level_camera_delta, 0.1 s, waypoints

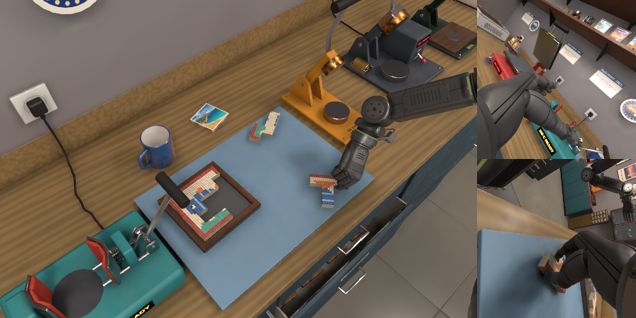R 250 811 560, -44 90 6, -14 0 -99, 13, tips 13 20 104, 13 55 105, 6 36 54, -8 33 49, -16 29 51. L -89 538 -4, -25 3 97, 96 8 25, 81, tips 13 10 103, 18 -89 104, 3 -89 105, -11 -90 102, -24 -88 86. Base. Camera 1700, 0 79 62, 100 1 0

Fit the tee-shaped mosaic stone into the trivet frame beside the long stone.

R500499500501500500487t504539481i508462477m500500500r500500499l501499502 L499500499500500500500 B500500500
